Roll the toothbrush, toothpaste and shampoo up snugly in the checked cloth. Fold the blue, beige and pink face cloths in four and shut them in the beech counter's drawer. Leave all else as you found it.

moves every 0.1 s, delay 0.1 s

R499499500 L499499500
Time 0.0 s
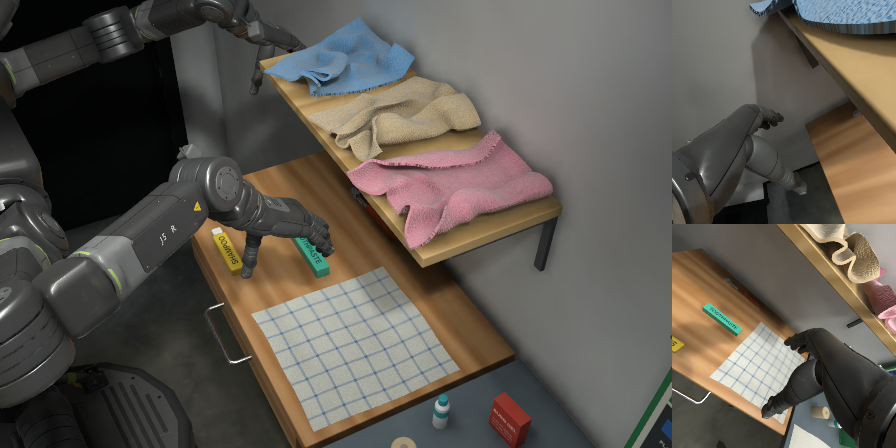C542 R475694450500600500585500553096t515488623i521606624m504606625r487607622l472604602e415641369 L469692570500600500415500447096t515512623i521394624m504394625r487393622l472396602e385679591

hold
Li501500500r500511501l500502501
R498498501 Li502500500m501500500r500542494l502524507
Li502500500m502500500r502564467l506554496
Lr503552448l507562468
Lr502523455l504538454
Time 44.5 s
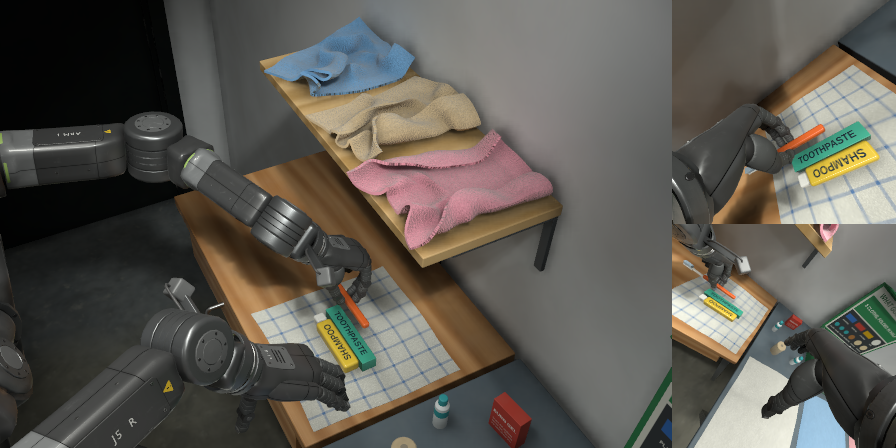C542 R479694385500600500590500544096t515488623i521606624m504606625r487607622l472604602e411641310 L500732463500600500412500452009t515466624i524442625m506442625r490457556l478458551e419685507

L497498476
L497498477
L497499478
L496500480
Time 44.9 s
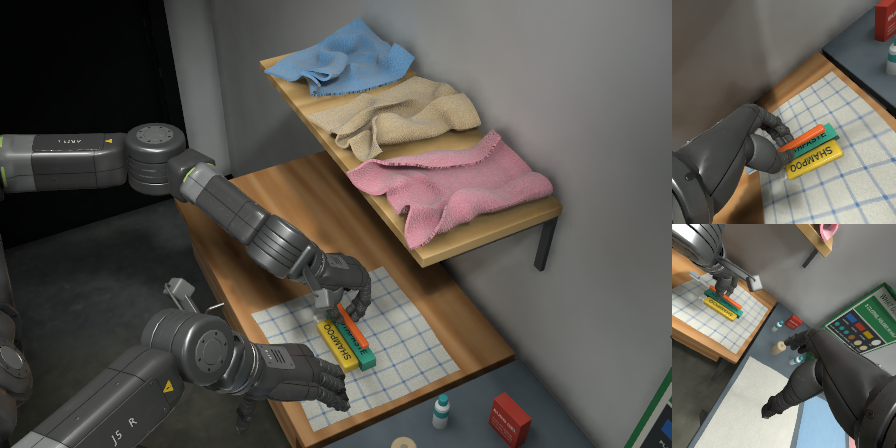C542 R479694385500600500590500544096t515488623i521606624m504606625r487607622l472604602e412641310 L499732453500600500413500452009t515466624i524442625m506442625r490457556l478458551e421685499

L495502483e503498486
L496506487
L497509491
L497509493t501489497i498507498m500506498
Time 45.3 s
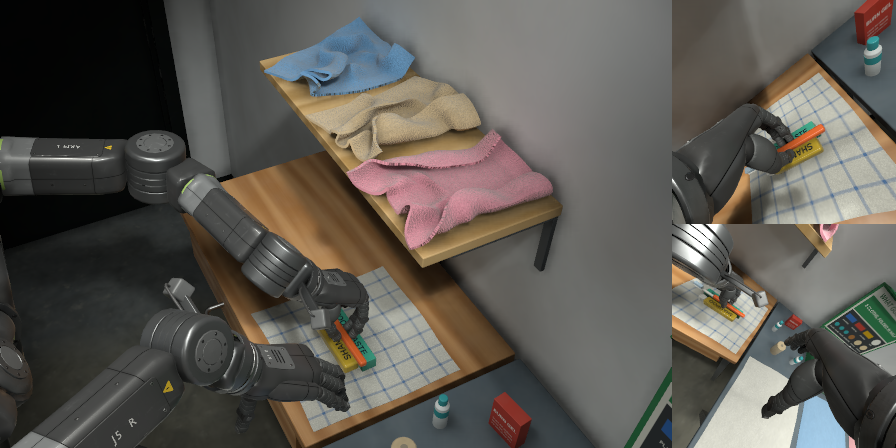C542 R479694385500600500590500544096t515488623i521606624m504606625r487607622l472604602e412641310 L498734446500600500413500452009t515466624i524442625m506442625r490457556l478458551e422685493

L497505496
hold
hold
hold
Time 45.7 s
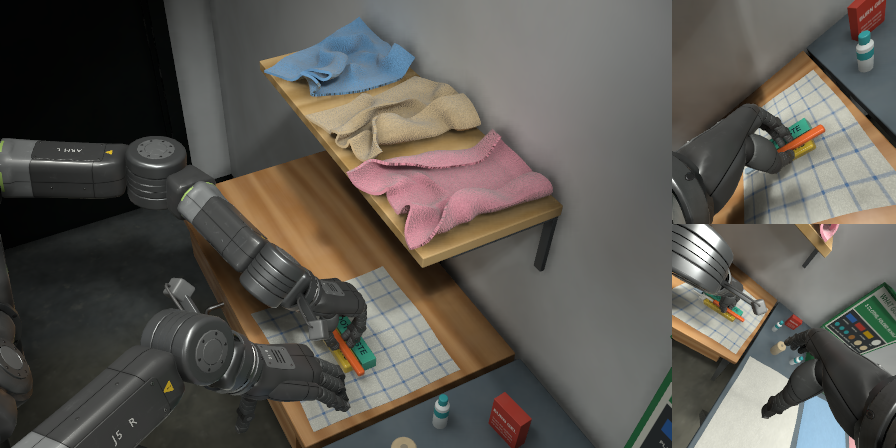C542 R479694385500600500590500544096t515488623i521606624m504606625r487607622l472604602e412641311 L497737444500600500412500452009t515466624i523443626m506442625r490457556l478458551e422687492

L499499500t501494499i500503499m500502499
Lt500499500i501500500m500501500
Lt500501500i500499500m500499500
Lt500501500i499498500m500498500
Lt500502500i499498500m500497500
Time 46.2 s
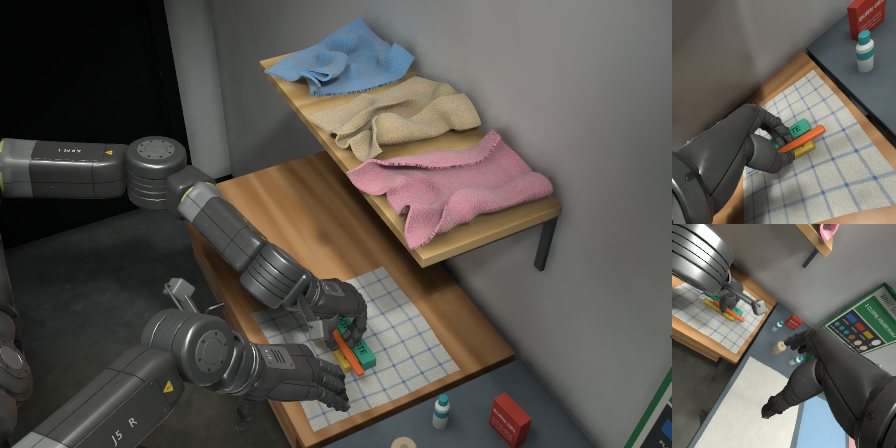C542 R479694385500600500590500544096t515488623i521606624m504606625r487607622l472604602e412641310 L497737444500600500412500452011t514468625i524442626m506442626r490457556l478458551e422687492

Lt500503500i500497500m500497500
Lt500504500i500495500m500495500r500501504l500500502
Lt501501500l500501503
Li500497500r500502507l501502506
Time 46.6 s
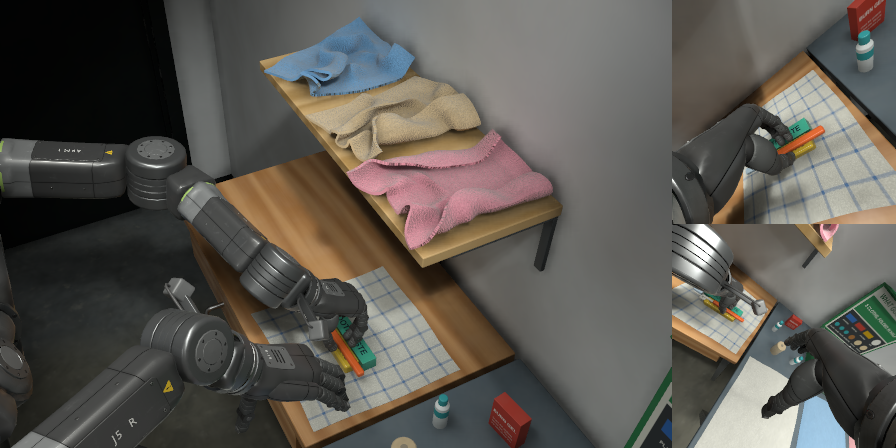C542 R479694385500600500590500544096t515488623i521606624m504606625r487607622l472604602e412641310 L497737444500600500412500452018t514471625i523439626m506438626r490457556l478458551e422687492

hold
Lr500500503l500500503
Lr500500502l500500502
Lr500500502l500500502
